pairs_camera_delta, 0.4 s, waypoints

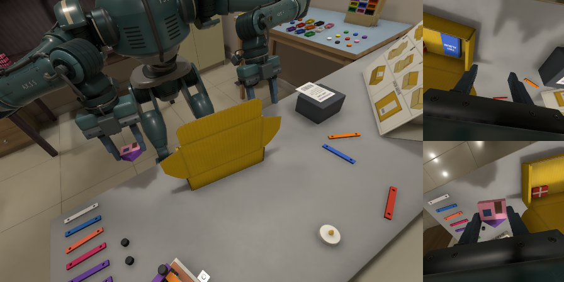R -194 21 475, 17 75 63, 92 -36 18, 50. L 157 -112 594, 28 86 43, 90 -39 20, 60. Base. Camera 1198, -14 -68 -72

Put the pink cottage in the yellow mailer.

R: position x=+141 y=-17 z=+80 rotation rx=+5.9 ry=-1.5 rz=+1.9 grip=-4 | L: position x=+0 y=+0 z=+0 | base forward=+0 left=+0 turn_left=+0.0
